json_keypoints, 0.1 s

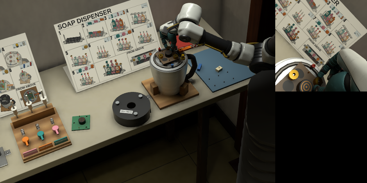R 454 -383 1003, 1 1 -100, 77 -64 0, 7, tips 14 31 125, 15 62 126, 6 44 74, -10 40 66, -21 39 60. Base. Camera 206 1011 2150, 19 -69 -70, -98 -20 -7
{"arm": {"points": [453.1, -383.7, 1122.6, 443.7, -374.2, 1002.6, 464.2, -391.3, 1002.7], "thumb": [13.7, 31.4, 124.7], "index": [15.4, 62.4, 125.7], "middle": [5.8, 43.8, 74.2], "ring": [-10.3, 39.8, 66.3], "little": [-21.3, 39.1, 59.6]}, "base": [0.0, 0.0, 0.000]}

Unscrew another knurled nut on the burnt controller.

{"arm": {"points": [454.5, -382.1, 1121.3, 447.0, -375.5, 1001.3, 462.1, -388.6, 1001.3], "thumb": [15.8, 40.4, 121.7], "index": [16.3, 54.2, 122.6], "middle": [5.9, 43.7, 72.1], "ring": [-10.3, 40.3, 64.3], "little": [-20.8, 39.1, 57.6]}, "base": [-0.2, 0.2, 0.000]}
